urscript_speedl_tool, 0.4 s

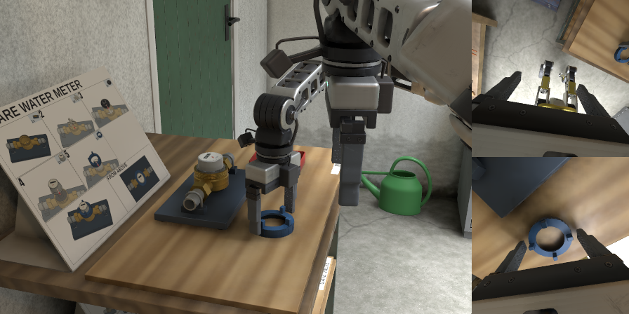R 65 490 920, 0 100 0, 64 0 77, 100. L 124 254 585, 0 100 0, 10 0 99, 110. Base. Camera 526, 0 37 93, 100 1 0

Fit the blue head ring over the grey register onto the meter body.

speedl(in_tool([0.000, 0.000, 0.018, 0.00, 0.00, 0.00]), a=5) # right
rq_move(23) # right
speedl(in_tool([0.000, 0.000, 0.000, 0.00, 0.00, 0.00]), a=5) # left
rq_move(0) # left
set_base([0.000, 0.000, 0.000])
